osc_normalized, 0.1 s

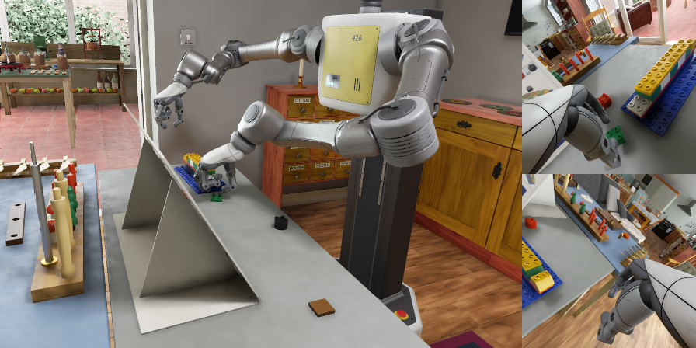R 548 -380 114, 0 0 -100, 98 20 0, 15, tips 16 29 122, 18 72 123, 7 47 80, -11 44 71. L 563 4 26, -7 -13 -99, -89 46 0, 16, tips 16 -28 122, 17 -73 124, 7 -47 80, -11 -43 71. Base. Camera 985 863 414, -52 -79 -33, -85 53 5

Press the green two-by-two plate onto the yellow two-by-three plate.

[0.000, 0.000, 0.000, 0.000, 0.000, 0.000, 0.72, 0.000, 0.000, 0.000, 0.000, 0.000, 0.000, 0.000, 0.000, 0.000, 0.000, 0.000, 0.000, 0.001, 0.001, -0.027, 0.000, 0.000, 0.000, 0.77, 0.005, -0.015, 0.000, 0.004, 0.022, 0.001, 0.000, 0.000, 0.000, 0.000, 0.000, 0.000, 0.000, 0.000, 0.000]
